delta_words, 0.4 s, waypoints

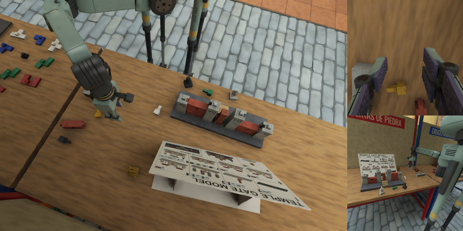R -183 638 265, 1 100 1, -12 1 -99, 47. Base. Camera 761, 4 93 36, 100 -5 0

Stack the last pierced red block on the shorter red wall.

R left 161 down 52 near 20 ccw 7 tipleft 1 open 3 B500500500
